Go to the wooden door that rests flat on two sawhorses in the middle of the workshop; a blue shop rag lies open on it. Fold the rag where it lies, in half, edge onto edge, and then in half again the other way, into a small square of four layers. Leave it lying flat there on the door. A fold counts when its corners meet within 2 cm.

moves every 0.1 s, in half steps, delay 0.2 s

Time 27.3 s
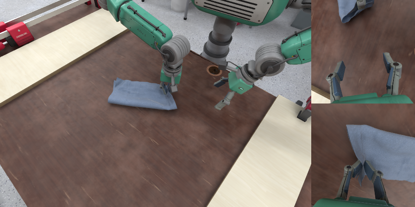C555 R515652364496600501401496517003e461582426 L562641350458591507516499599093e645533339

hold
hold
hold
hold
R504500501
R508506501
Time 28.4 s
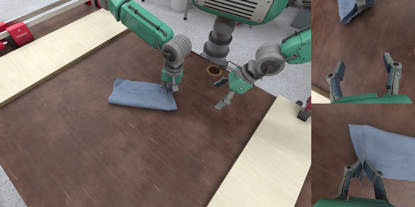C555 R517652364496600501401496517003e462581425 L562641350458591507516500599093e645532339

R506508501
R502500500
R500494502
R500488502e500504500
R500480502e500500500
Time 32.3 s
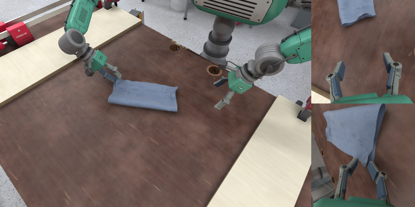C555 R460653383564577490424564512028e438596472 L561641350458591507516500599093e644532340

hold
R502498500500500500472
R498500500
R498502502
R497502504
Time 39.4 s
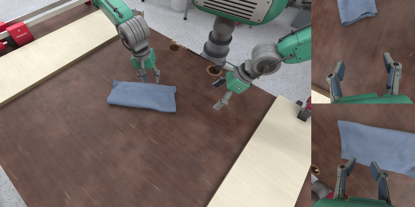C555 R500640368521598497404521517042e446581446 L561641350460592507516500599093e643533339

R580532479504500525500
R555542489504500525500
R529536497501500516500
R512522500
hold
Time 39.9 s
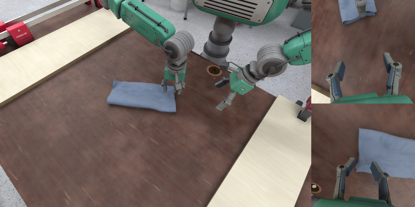C555 R521648362498600501401498517042e463579424 L562641349458591507516500599093e646533339

hold
R499496504500500500500
R499498504
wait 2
R497498504 L499498504
L497498506
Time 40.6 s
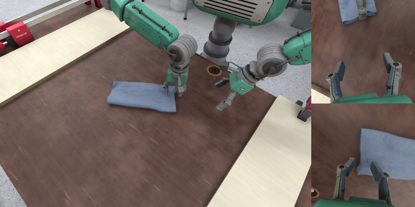C555 R521650362497600500401497517042e465580422 L562641349458591507516500599093e646533339

R497498504
hold
hold
hold
R500516502500500500494e505518497
R499534504500500502500e505526497
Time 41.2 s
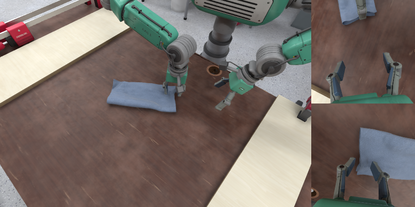C555 R521651362497600500401497517042e465580422 L562641350458591507516500599093e646533339

R499536504e507524495
R499524504500500500488e505518497
R498508502
R495508503500500500492
R493508503
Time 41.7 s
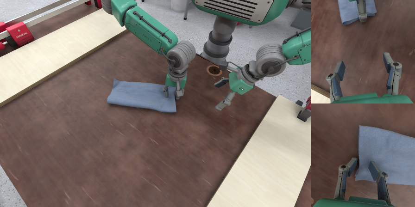C555 R521656362496600500402496517030e465584422 L562641350458591507516500599093e646533339

R495508503500500498490
R491508505500500498490
R495506505500500498493
R493506505500500498493
R491506505
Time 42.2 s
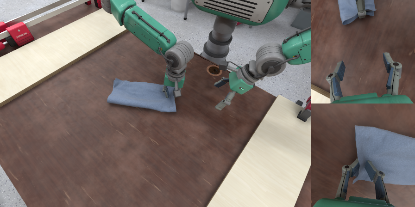C555 R519657362496600501402496517013e465584423 L562641350458591507516500599093e646533339

R489506504
R489506504500500500500
R489502504
R489496504
R485484506
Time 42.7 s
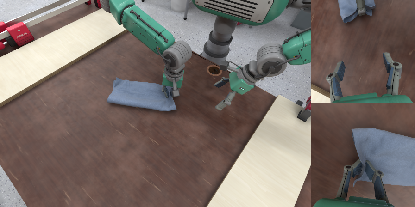C555 R518657363497600501401497517005e463584424 L562641350458591507516500599093e646533339

R479468507e486490514
R474458508
R475460506
R485474504
hold
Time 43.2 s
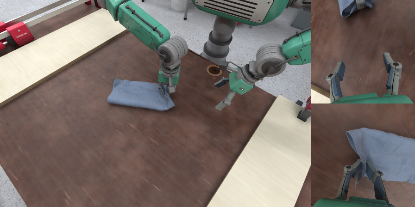C555 R513652364497600501402497517005e460581426 L562641350458591507516500599093e646533339

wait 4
R502496502
hold
hold
hold
R495488503499500496500
R489474504496500489500
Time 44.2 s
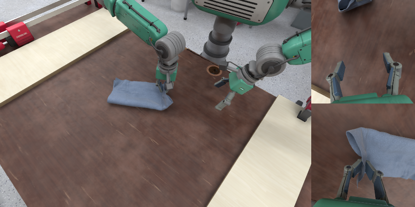C555 R512649364497600501402497517005e459579427 L562641350458591507516500599093e646533339

R475456506493502481500e465500541
R464444510492502472500e455506555
R453444513491502466500
R447448512490502464500
R439458514490504464500
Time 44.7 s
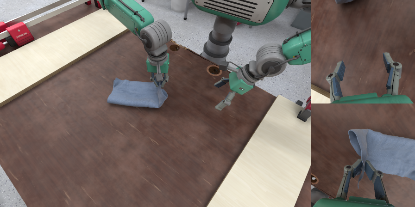C555 R506639365513599496402513518005e453578435 L562641350458591507516500599093e646533339

R435466516488504464500
R431480515488502464500e468534574
R429494515490502464500e478546561
R429514515490502464500
R429530515490502464500
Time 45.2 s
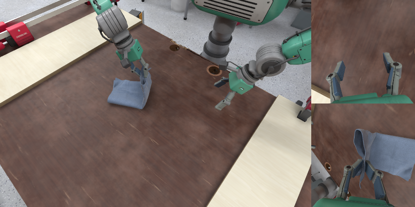C555 R489631368544589486413546517005e441582456 L562641350458591507516500599093e646533339

R433540515490502464500
R437544514490504464500
R443548513490504464500
R447548512489502466500e512560502
R456546509489502468500
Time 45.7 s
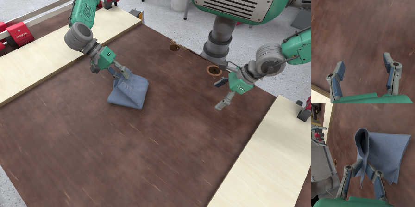C555 R471641372570568477433573514005e438594468 L562641350458591507516500599093e645533339

R466540509490502472500
R479526505493502481500
R491514503
R498504502498500498500
hold
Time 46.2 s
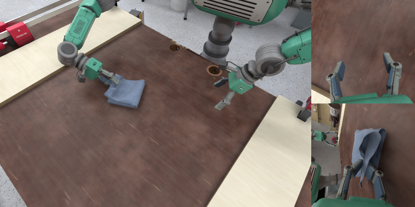C555 R461651374584547471453588508005e441607468 L561641350458591507516500599093e646533339

hold
R504496501
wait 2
R504496501
R504496499
hold
R504496501
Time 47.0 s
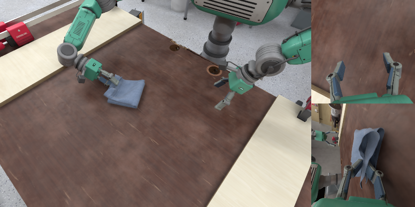C555 R460652374584546471454588508005e442607468 L562641350458591507516500599093e646533339

hold
hold
R500496498
R497496493
R497496493
R499496496500500500521
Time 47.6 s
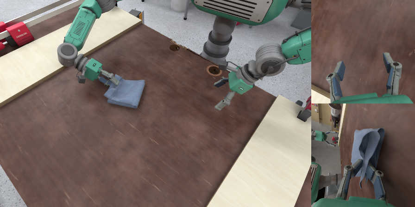C555 R461652373584547471454588508005e442607468 L562641350458591507516500599093e646533339

R500494498
R502492500
R502490500
R500488502
R495486503
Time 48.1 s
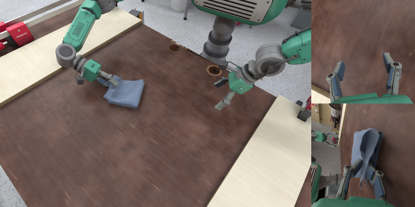C555 R460652372584546471454588508012e442607466 L562641350458591507516500599093e646533339

R487484504501500504500
R475482504506496515500
R465478506510494526500
R465466506511494530500
R473458506509494530500
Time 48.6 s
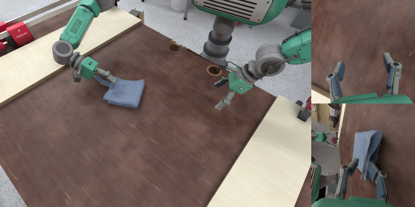C555 R456649373582550473450586509026e441604466 L562641350458591507516500599093e646533339

R483462503506496523500e496470489
R491472503504498515500e499486494
hold
R500492502
hold
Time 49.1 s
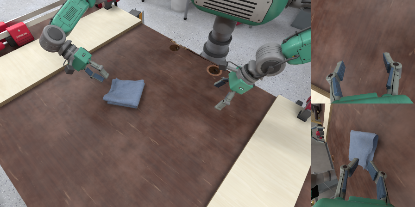C555 R450642373570568480433573512026e440595465 L562641350458591507516500599093e646533339

hold
R510496502503500507500
R518496503506502515500
R528496504510506528500
R535500508516510539500
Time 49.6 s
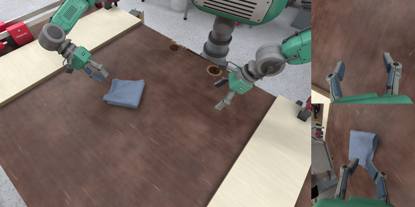C555 R450641374568570481431571513026e439595465 L561641350458591507516500599093e646533339

R543502509519512546500
R547506510519512548500e499472492
R549510510519512548500
R553512511521512548500
R553516511521512548500
